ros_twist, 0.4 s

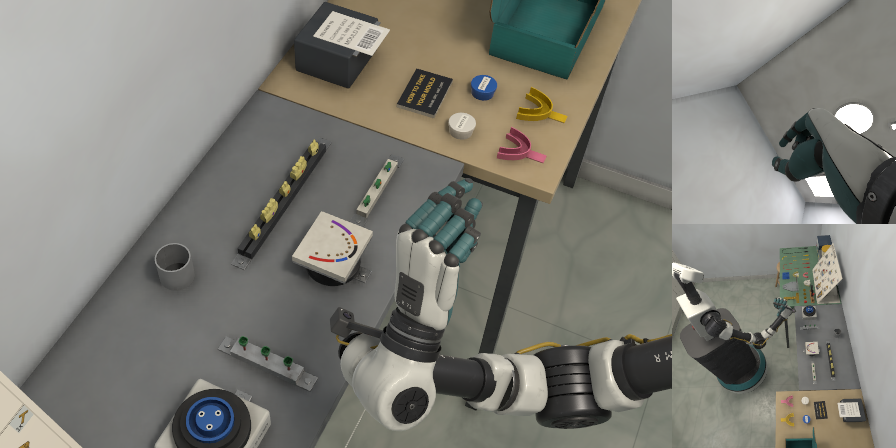R 373 -366 359, -75 -61 24, 36 -8 93, 9, tips 15 30 125, 15 63 126, 6 44 75, -10 40 66, -22 39 60. Base. Camera 610 202 1087, -10 -60 -79, -99 16 0

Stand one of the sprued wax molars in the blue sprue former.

twist: {linear: {x: 0.055, y: -0.068, z: -0.096}, angular: {x: 0.31, y: -0.71, z: 0.66}}
gripper: {position: 0.009}
thumb: {thumb_x: 0.000, thumb_y: 0.000, thumb_z: 0.000}
index: {index_x: 0.000, index_y: 0.000, index_z: 0.000}
middle: {middle_x: 0.000, middle_y: 0.000, middle_z: 0.000}
ring: {ring_x: 0.000, ring_y: 0.000, ring_z: 0.000}
little: {little_x: 0.000, little_y: 0.000, little_z: 0.000}
cmd_vel: {linear: {x: 0.000, y: 0.000}, angular: {z: 0.000}}
